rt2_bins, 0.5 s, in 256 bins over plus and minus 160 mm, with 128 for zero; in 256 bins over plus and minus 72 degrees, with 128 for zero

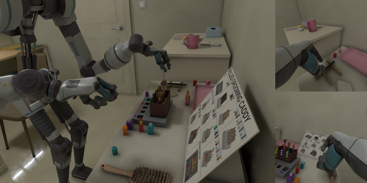R 569 -283 210, 49 40 -77, 85 -2 53, 10, tips 24 37 134, 26 80 135, 9 54 93. L 658 329 131, 45 -7 -89, -39 -91 -13, 4, tips 21 -40 153, 24 -76 155, 9 -54 93. Base. Camera 864 -794 528, -31 84 -44, 95 31 -7

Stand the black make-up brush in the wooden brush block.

0 105 95 101 106 114 119 234 128 128 128 128 128 128 128 128 128 147 140 96 118 126 155 245 128 128 128 128 128 128 128 128 128 128 128 128
